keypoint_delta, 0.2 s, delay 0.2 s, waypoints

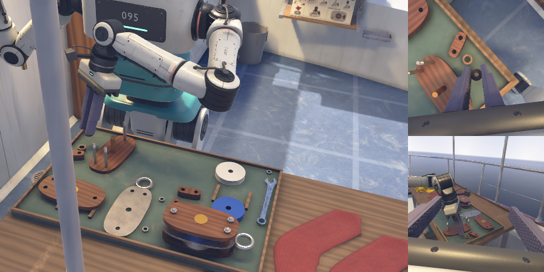R -459 438 1185, 61 7 -79, -79 7 -61, 128. L -248 704 1003, -22 96 -19, -65 0 76, 19. Base. Camera 770, 5 58 82, 100 -8 0

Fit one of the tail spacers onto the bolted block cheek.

R500500501 L590448501501499521471500522 B500500500
